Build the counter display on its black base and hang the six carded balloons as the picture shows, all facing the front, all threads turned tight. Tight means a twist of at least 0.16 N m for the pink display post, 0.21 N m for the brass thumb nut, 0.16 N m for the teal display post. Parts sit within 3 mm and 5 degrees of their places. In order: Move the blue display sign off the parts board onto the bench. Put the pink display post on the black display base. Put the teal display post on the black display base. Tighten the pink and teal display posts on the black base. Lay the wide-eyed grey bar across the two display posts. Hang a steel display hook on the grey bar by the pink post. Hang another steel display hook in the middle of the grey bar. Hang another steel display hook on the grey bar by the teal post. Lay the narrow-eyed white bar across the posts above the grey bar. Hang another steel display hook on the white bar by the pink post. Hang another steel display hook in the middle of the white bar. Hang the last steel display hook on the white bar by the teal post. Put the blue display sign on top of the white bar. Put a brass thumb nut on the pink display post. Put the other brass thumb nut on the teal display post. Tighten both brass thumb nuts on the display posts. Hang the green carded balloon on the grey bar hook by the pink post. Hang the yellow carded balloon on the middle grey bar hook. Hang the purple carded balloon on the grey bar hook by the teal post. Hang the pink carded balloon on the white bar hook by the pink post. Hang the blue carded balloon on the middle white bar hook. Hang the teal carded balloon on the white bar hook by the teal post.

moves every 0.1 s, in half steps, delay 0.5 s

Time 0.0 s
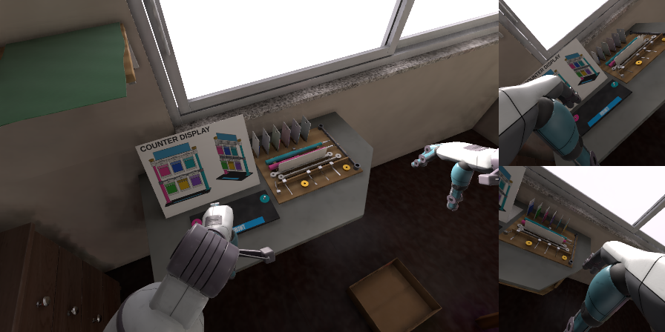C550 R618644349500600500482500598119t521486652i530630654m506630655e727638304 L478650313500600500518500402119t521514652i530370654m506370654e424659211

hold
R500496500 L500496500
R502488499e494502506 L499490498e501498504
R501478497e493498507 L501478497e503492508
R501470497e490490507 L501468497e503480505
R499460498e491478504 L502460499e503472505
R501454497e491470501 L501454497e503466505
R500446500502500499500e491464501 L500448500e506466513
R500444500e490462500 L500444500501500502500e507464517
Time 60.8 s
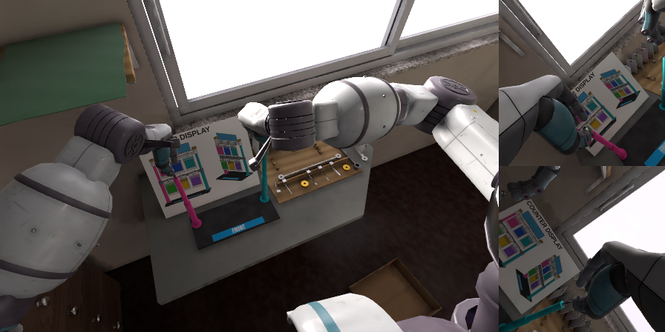C550 R501623378513592537440477577020t521538653i530578655m506579655e614604380 L439627358499600500510500400020t522463653i530422655m506422654e400602229

R506510513479516512500
R504508507486510507500
R501502504
R498502501498530501500
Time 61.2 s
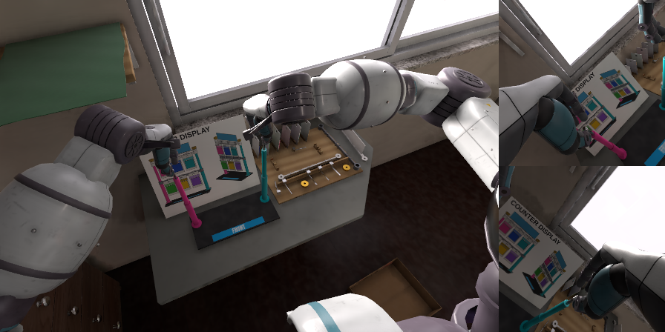C550 R502624381505599512458491590020t521538653i530578655m506579655e620598381 L439627358499600500510500400020t522463653i530422655m506422654e400602229

R498500501498574501500e428490498
R496500501500594500500e413442493
R493500500501588497500e429384488
R497494502502580496500e442350479 L499498498500500500500
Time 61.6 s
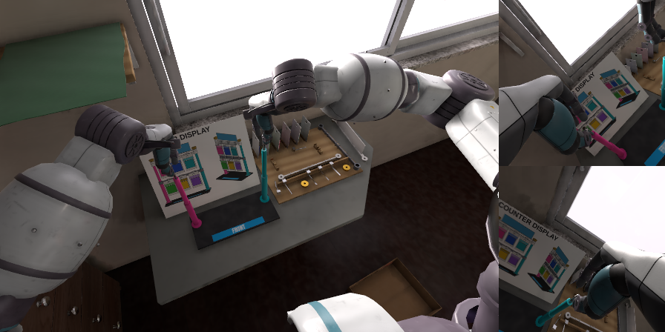C550 R502626383500600501466499594020t521538653i530578655m506579655e622601381 L439627358499600500510500400020t522463653i530422655m506422654e400602229

R504496502502562499500e457382479
R503494501502532499500
R501498502 L501500502
hold
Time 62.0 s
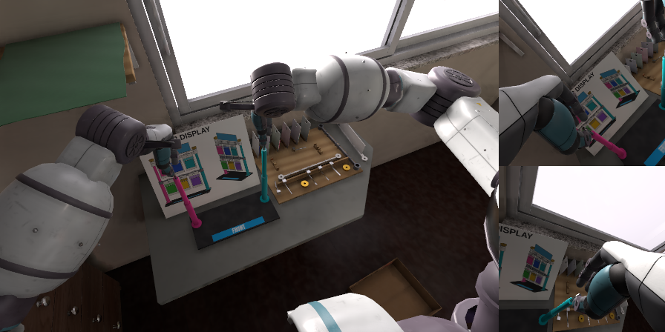C550 R502626383499600499519501598020t521538653i530578655m506579655e609591380 L439627358499600500510500400020t522463653i530422655m506422654e400602229

hold
hold
hold
R499498498
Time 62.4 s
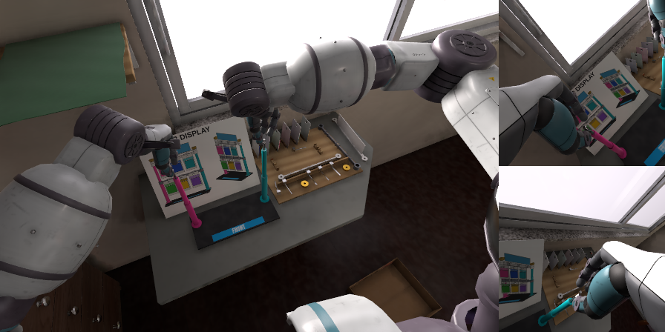C550 R502626383499600500546500589020t521538653i530578655m506579655e603576377 L439627358499600500510500400020t522463653i530422655m506422654e400603229

R499500498 L499500498
hold
L500500500
hold
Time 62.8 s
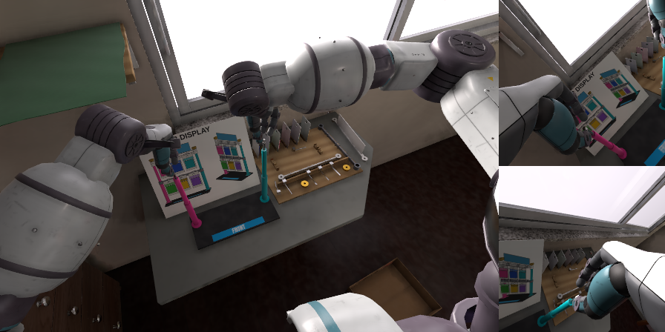C550 R502626383500600500546500589020t521538653i530578655m506579655e603576377 L439627358499600500510500400020t522463653i530422655m506422654e400603229

R500502500e502494499 L500502500
R501514497e499480496 L498514504
R502530496499500498500e498474494 L496530505499502498500
R501546497e496464491 L498546504
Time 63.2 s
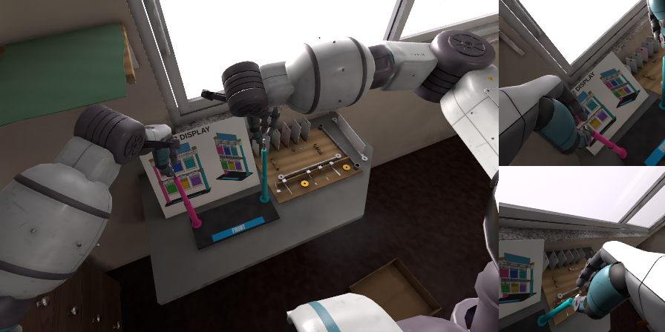C550 R502626383500600500546500589020t521538653i530578655m506579655e603576377 L439627358499600500510500400020t522463653i530422655m506422654e400602229

R500556500499500498500e495460489 L498556501
R500558500e494482494 L500558500
R502554499e499510503 L500554500
R502540499 L500538500
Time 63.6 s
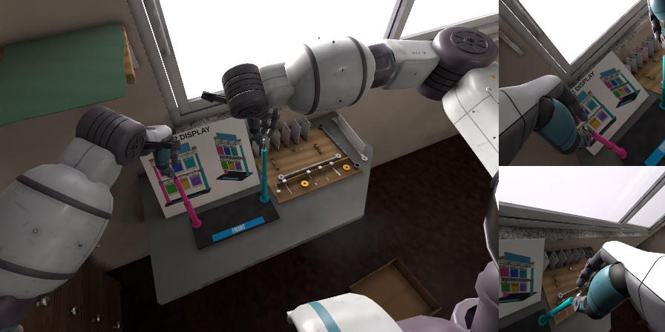C550 R502629383500600500546500589020t521538653i530578655m506579655e603573376 L439630358499600500509500400020t522463653i530422655m506422654e400602228

R500520500500492500500 L501522502502494499500
R500504500500456500500 L499506503502464499500
R502502496498416501500e582494510 L501502502500432500500
R506500498499392503500 L504498502499414503500
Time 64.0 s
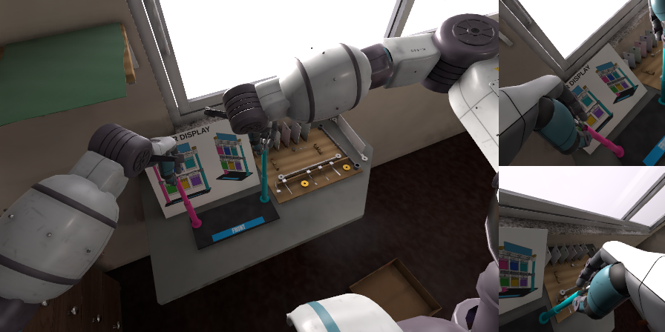C550 R502640383501600500546500589020t521538653i530578655m506579655e602569375 L439641358500600499509499400020t522463653i530422655m506422654e400601226

R507498500499386503500e622510509 L505498504499410503500
R506500501499390503500e620518506 L501500504498412504500e508582608
R503500501498394504500 L498500504497414502500
R502498499498416504500e585530501 L498498504497432502500
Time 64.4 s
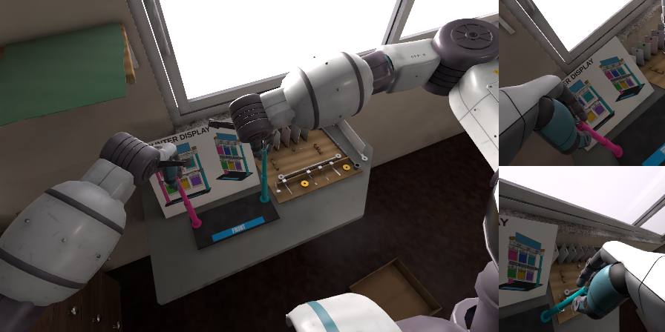C550 R502643382502600500518500598020t521538653i530578655m506579655e609570376 L438645359501600500532499405020t522463653i530422655m506422654e400604229

R503500501498446504500 L501502502497456502500
R500496500498466504500 L500498500498472504500e507506546
R502500499498472504500e526512499 L499500498497478502500e500484532
R502498499498472501500 L498498501497480502500e496458527
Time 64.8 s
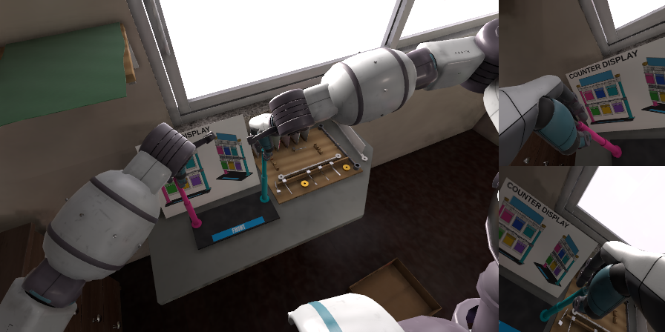C550 R503643382503600501444501583020t521538653i530578655m506579655e631573378 L438644359501600501581499441020t522463653i530422655m506422654e402619247

R501496502498474501500 L499498503498480501500e495442518
R501502502498474501500 L500502500498478501500e495440513
R501500502499474503500 L500500500500478500500e496440512
R502502499500472500500 L499498498500480500500e499444513
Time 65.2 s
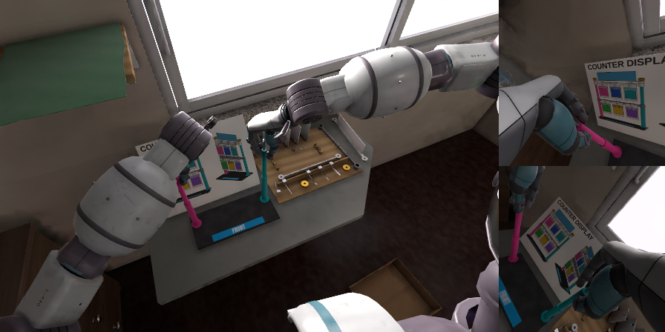C550 R503643382501600501423501563020t521538653i530578655m506579655e638576378 L439644359501600501592500462020t522463653i530422655m506422654e403622255

R502502499500458500500 L499498498500486500500
R500500500498442501500 Le499484503
R502502503497434499500
R502500503498448501500 L499500503
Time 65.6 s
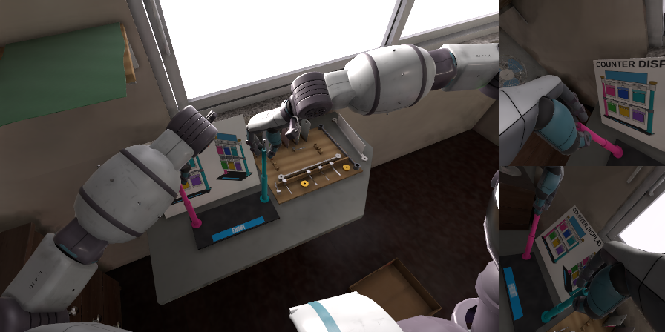C550 R503643382501600501412500547020t521538653i530578655m506579655e641577377 L439644360500600500597500476020t522463653i530422655m506422654e402612259

R501500502498474501500
hold
hold
hold
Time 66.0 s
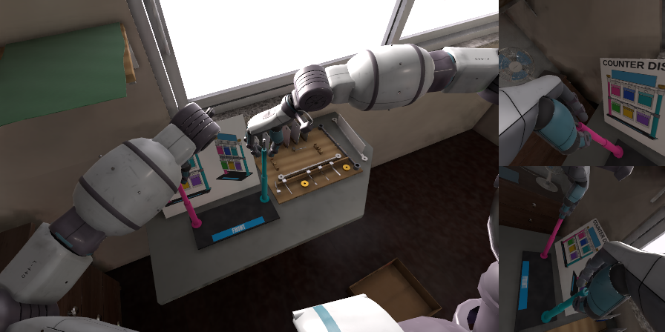C550 R503643382501600501401501510020t521538653i530578655m506579655e644583378 L438644359500600500599500484020t522463653i530422655m506422654e402605261

hold
hold
R501502502
R501502502
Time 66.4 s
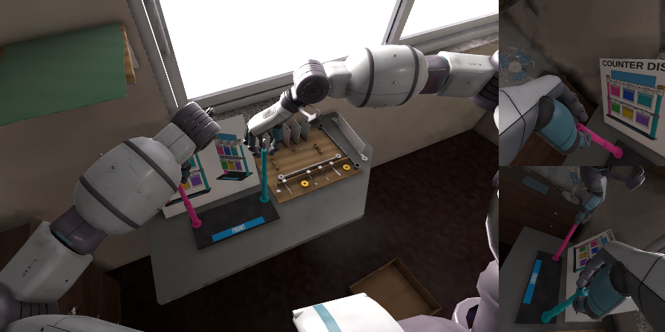C550 R504643382500600500400500499020t521538653i530578655m506579655e644586378 L438644360500600500599500484020t522463653i530422655m506422654e402605261

L500500500
hold
hold
R499498503t500503500i500498500m500497500 L503500501i500502500m500502500
Rt500506500i500495500m500495500 L504498499t500497500i500505500m500505500
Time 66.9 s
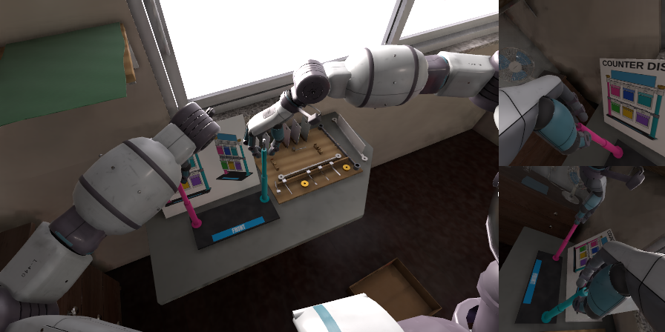C550 R504643382500600500400500499020t521538653i530578655m506579655e644586378 L438644360500600500599500484020t522463653i530422655m506422654e402605261

Rt500506500m500495500 Li500505500
Rt500506500i500495500m500494500 Lt500497500i500506500m500505500
Rt500505500m500494500 L500500500500502500500t500497500i500506500m500505500
R500500500500504500500t500500499i500499500m500494500 L500500500500506500500t499497500i500506500m500505500
R498500501500528500500t500503499i500498499m500499499 L500500500500524500500t499497501i500506500m500501500
R497500499500554500500t501509497i500494498m500498498 L501500497500544500500t499500500i500502499m500501499
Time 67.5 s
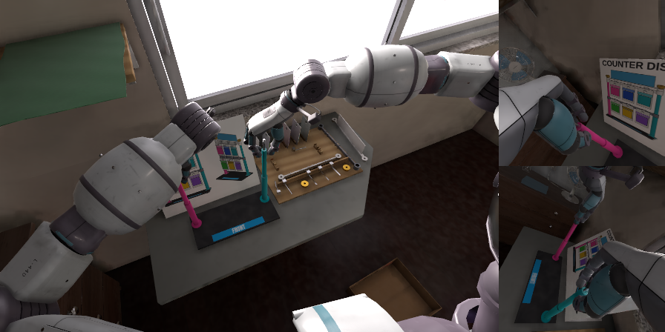C550 R504643383500600500400500499013t521542654i530575655m506575655e644586378 L439644360500600500599500484016t522461653i530425655m506425654e402605261

R498500497502568499500t501516496i500490497m500498498e496476498 L501500497500556500500t501494498i500505497m500502498
R498500497502572499500t502519494i500488496m500495498e486508505 L499500496502560499500t501488496i499508496m500505498e492484423
R497500499502578499500 L499500498501566497500t501485495i499511496m500506498
R496498501503584501500t505517495 L499500498501570497500
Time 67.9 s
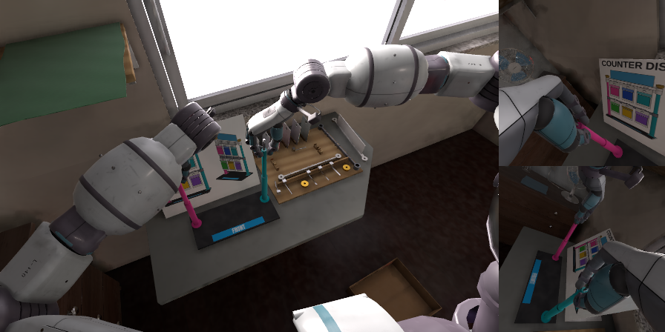C550 R504643383500600500400500502008t521543654i530573655m506570655e644585378 L439644360500600500598500481008t522458653i530431655m506430655e402605259

R494500499503592498500 L499500496503576498500t500485495i500511496
R494500499503598498500e407470502 L498500497503582498500
R494500502503602498500 L496500498502586496500
R495500503503602498500e387478497 L496500498502586496500
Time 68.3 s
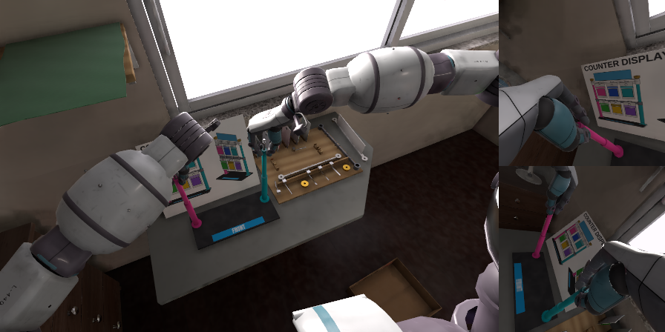C550 R504643382501600499412501548004t519546653i531571655m506569654e642583378 L439644359499600499583500444005t523457653i530432654m505431654e400602246

R495500503502600496500t506517494 L494500499502582496500
R495500503501596494500e390464483 L493500497502580496500e503496479
R497500502501590494500t505514495i499492497m501497498e396430471 L493500500502578496500
R497500502502560496500t502505499i499497499m500499500e426434473 L493500500502578496500
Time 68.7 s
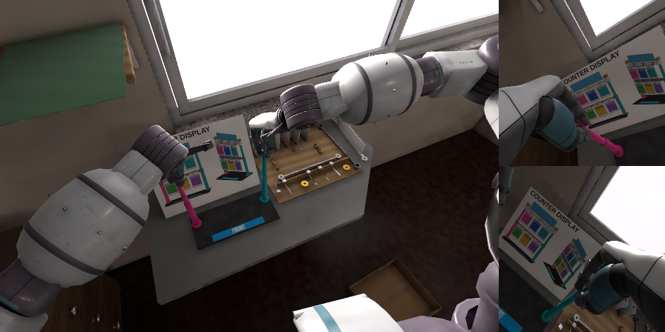C550 R503643382500600499452501588004t519546653i531571654m506568654e631580379 L439644359499600499548500412004t523456653i530433654m505432654e400600234

Rt499500500i500501500m500501500 L492500498501578497500
Rt500499500 L492500503501562497500t499493498i499505498m501502499
Rt500499500m500501500 L493500504499532498500t500501500i500501500m500501500
R499500498499476498500i500501500 Li500500499m500499500
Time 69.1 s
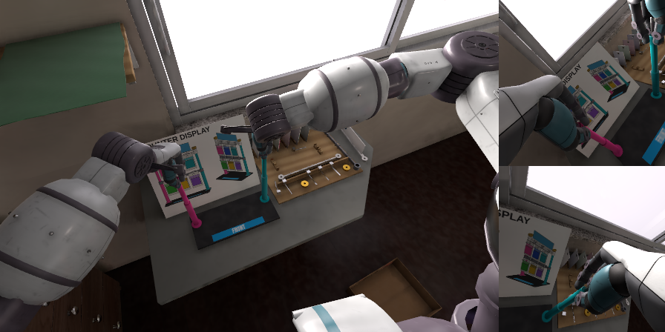C550 R503643383499600499528501596004t519546653i531571654m506568654e606571376 L439644359499600499484499401003t523456652i530433654m505432654e401599225

R499500496499432498500t500498500i500503500m500503500e562486506 Lt499501500i500500499
R502500499498398501500t501494500i500507500m500508500 L497500499500488500500t499501500i500500499m500499500
R503498501498386501500t502494500i499507499m500510500e622506512 L499500503500466500500t499502500m500499500
R504502499498386501500t502496500i499504500m500508500e622520509 L499502503500450500500t499505500i499497500m500495500
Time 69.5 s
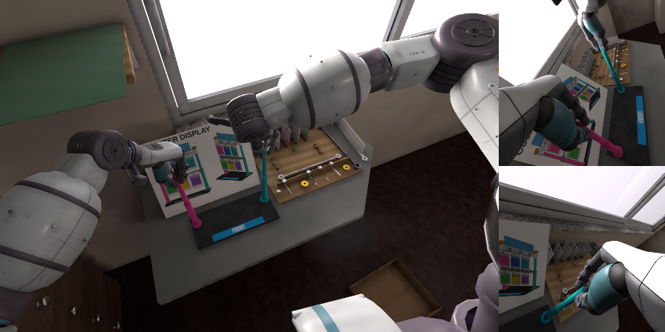C550 R502643383500600500545500589007t519544653i531573655m506569654e602568375 L439644358500600500441500419004t523456653i530433655m505431654e400600229

R503498498498392504500i499499500m500502500 L499500503500446500500t499506500i499492500m500493500
R503500498498400504500t501505500m500497501e604520500 L498500501500444500500t499505500i499490500
R503500501498412504500t501506500i500495500e577512496 L501500502498438501500t499502500i499493500
R504498502498420504500i500495500m500495500 L503500501498430501500t499499500i500498500m501498500
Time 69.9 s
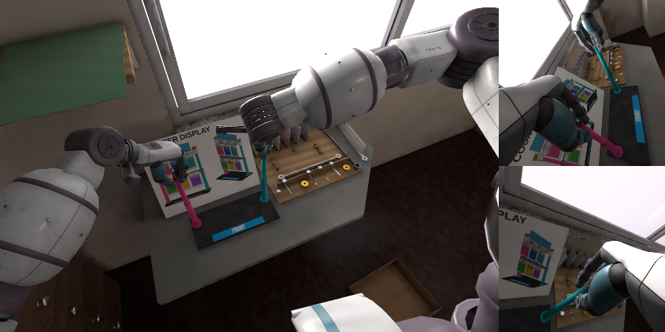C550 R502643383502600500496500600015t519540653i531578655m505574654e618567376 L438644358500600500444500417008t523458653i531430655m505430654e400599228

R504500502495424503500t500505500i500495500m500494500e546528500 L503502501501428502500i500501500
R502500503495428503500t500505500i500495500m500494500 L501502502501428502500t500498500i500502500
R501500504497432502500t500502500i500495500m500495500 L501500502499430503500
R501502504497434502500t500499500i500497500m500499500e508570512 L502500503498432501500t500501500i500500501
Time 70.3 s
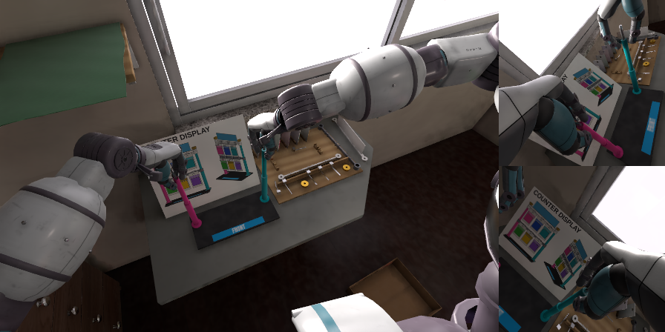C550 R503643382502600501430501571018t521540653i530578655m505578655e637569376 L438644359500600500480500402021t522464653i530422654m505423654e401599225

R501502504497452502500t499506498i500497499m501498499 L501500504498420501500t500498500i500503500m500504500e495512575
Rt499513496i499494497m501497498e499536506 L501500504497404502500t500497500i500505500m500505500
R500500500497512499500t500519493i499491496m501495497 L502498503498404504500i500506499
R500500500499544498500 L501500502496416505500t500497500i500505500m500505500
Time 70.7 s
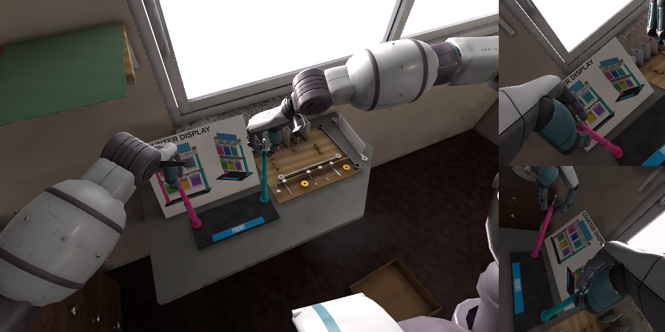C550 R504643382501600501403501526007t522545654i530573655m505572655e643576377 L439644359501600500531500405020t522462653i530422654m506422654e400600229

R497500499500564500500t500517494i500490497m500494498e498462494 L500500500495426503500t500497500i500505500m500505500e510508597
R496500498502572499500t500512496i500493497m500495498 L500500500497440502500i500504500m500505500
R497500499502578499500t500514495i500492497e478546510 L501500502497466502500t500501500i500505500m499500500
R496500501502584499500t501516495i499492497m500494498 Lt500496499i500503499m500501499
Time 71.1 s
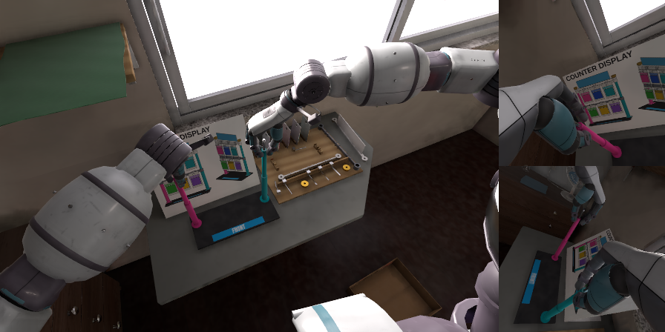C550 R504643383500600501400500500005t523545654i530571654m506570655e644583378 L439644360502600501579499439015t522460653i530425655m506426654e400603246

R497500502503592501500t501517494i499491497 L500502500496522501500t501490497i500506497m500504498
R496500501503598498500 L501502497498556501500t501488497
R496500501503604498500 L499502496500580500500i499506498m500505498
R497500502502610496500e384482499 L499502496502592499500t500489497i499506498
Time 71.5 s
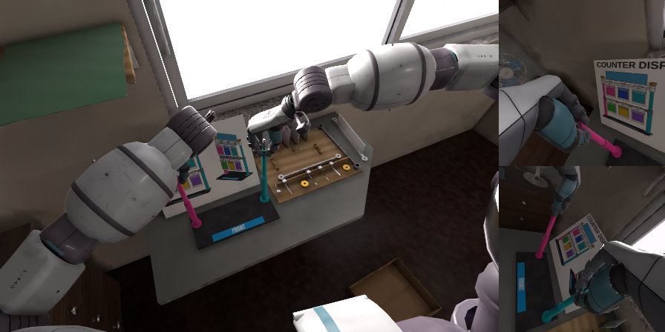C550 R504643382501600500410501543004t522546653i530571654m506571655e642580378 L439644360501600502598500482008t522459653i530430655m506430655e402604260

R497502502502614496500e373470491 L499502498501598497500t499488496i499508497m501505498
R497502502501616494500 L498502497501598497500t499487496
R498500501501596494500t501509497i500495498m501497498 L497502495503596498500t499486496i500509497m501506498
R499500503501552494500t500501500i500499500m500499500e433406468 L496502498503590498500e505490439
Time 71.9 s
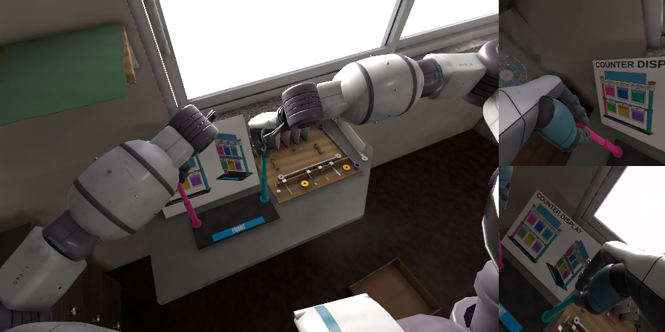C550 R503643382500600499455501589004t522546653i530571654m505570655e628582379 L439644360500600500592500460004t523456652i530432654m505430654e400603251

Rt500499500i500501500m500501500 L496502498502586496500
R503498501501502497500 L493502497504582495500
Rt500501499i500502500m500501500 L492504498504580495500
R500502500499476498500t500500499i500501500m500501500 L493504500501578497500
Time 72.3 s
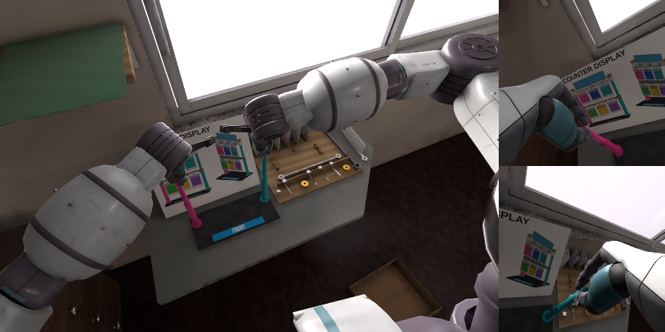C550 R502643383499600499532501595004t522546653i530571654m505570655e606581378 L439644359499600498547499412004t523456652i530433654m506431654e400600232

R499502498499440498500t500496500i500505500m500504500e555488506 L491504501501578497500
R501500497498410501500t500494500i500507500m500507500 L491502501502570499500t498491497i499505498m500504498
R503500498498394501500m501507499e614504512 L492502503502544499500t499498500i500501500m500501500
R504504499498388501500i500502500m501503500e620518510 L494504502499516498500t500501500i500500499m500499500
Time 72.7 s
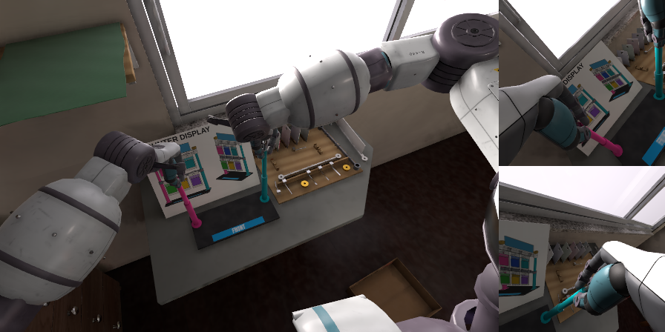C550 R502643383501600501545499589008t522544653i530572654m505571655e602568374 L439644358499600500489500401003t524455653i530433654m506431655e401600225

R504500499497390502500t500499500i500499500 Li500500499
R502498499497396502500t500502500i499500500m500499500e606530503 L495504503497496499500t499501500i500500499m500499500
R503500501498408504500t500505500i500497500m500496500e587514497 L495504503500486500500t499501500i500499500m500499500
R501500502498418504500i500496500m500495500 L497502502500472500500t499504500i500497501m500496500
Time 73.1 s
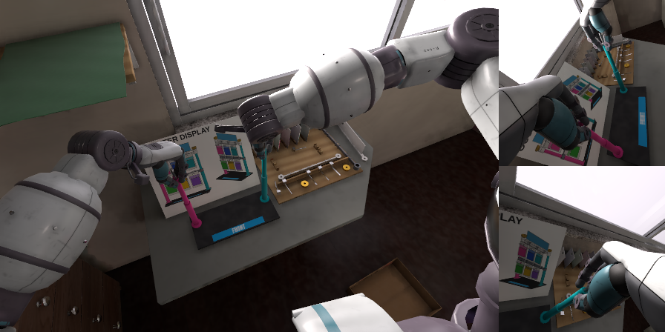C550 R502643383502600500502500600017t522540653i530578654m505576655e616567376 L439644358499600501442500419003t524455653i530432654m506431655e400600229

R501500502498422504500t500504500m500495500e552522499 L496502501500464500500t498507500i499491501m500492500
R501500502497426502500t500504500i500496500m500495500 L498500501500464500500t497507499i499491500
R502500503497430502500i500496500m500495500 L499500503500466500500t498503500i499491500m500496500
R502500503497432502500t499499500i500496500m500494500 L503500501500466500500t498499500i500497500
